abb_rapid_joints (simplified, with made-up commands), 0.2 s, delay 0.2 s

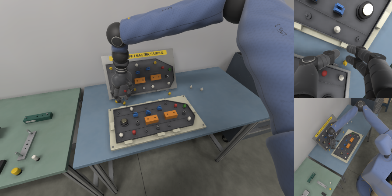R joints 109 11 -109 101 -68 18 57, 695 121 77, -5 7 -100, -56 82 8, 15, tips 0 -19 176, 15 18 178, -15 18 178. Torso joints 640. Head -2 43. Camera 140 -5 594, 73 -2 -69, -3 -100 0
MoveAbsJ [109.2,10.9,-108.6,101.1,-67.8,18.0,56.6], v10, fine, tool0;
g_MoveTo 14.8;
Set_thumb [0.0,-19.3,176.4];
Set_index [15.2,17.9,177.6];
Set_middle [-15.2,18.1,177.9];
Set_torso [639.6];
Set_head [-1.5,43.0];

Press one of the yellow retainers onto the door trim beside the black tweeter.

MoveAbsJ [106.5,5.1,-108.5,90.9,-68.5,18.2,60.1], v300, fine, tool0;
g_MoveTo 15.0;
Set_thumb [0.0,-19.3,176.5];
Set_index [15.2,18.0,177.5];
Set_middle [-15.2,18.4,178.0];
